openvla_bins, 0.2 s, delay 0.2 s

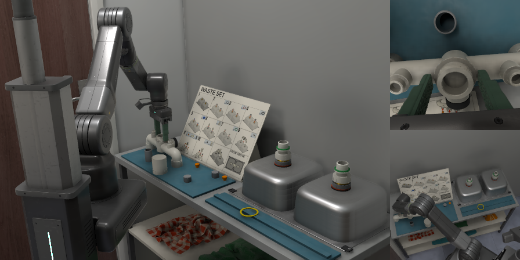R -136 24 2040, 5 95 32, -50 -26 83, 59. Base. Camera 781, -5 -94 -33

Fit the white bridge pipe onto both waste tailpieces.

128 128 128 128 128 128 82 128 128 128
